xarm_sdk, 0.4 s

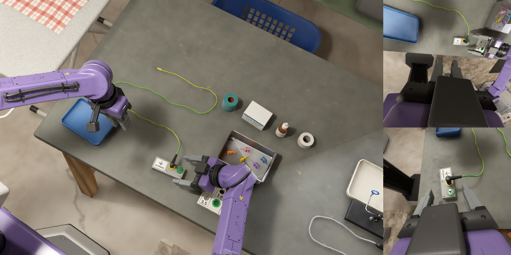R 525 -238 857, -15 76 -63, 98 20 0, 72. L 486 -43 1041, 5 -29 -96, 13 -95 29, 22. Camera 107 -397 2257, 36 14 -92, 55 -83 9
right.set_servo_cartesian([525.0, -237.6, 857.0, 180.0, -51.0, 101.4])
right.set_gripper_position(651)
left.set_servo_cartesian([485.8, -42.7, 1041.4, 163.2, -0.6, 7.9])
left.set_gripper_position(197)

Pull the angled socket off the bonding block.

right.set_servo_cartesian([519.9, -211.7, 831.2, 179.9, -51.0, 101.4])
left.set_servo_cartesian([490.2, -62.1, 1028.9, 161.2, -0.5, 8.8])
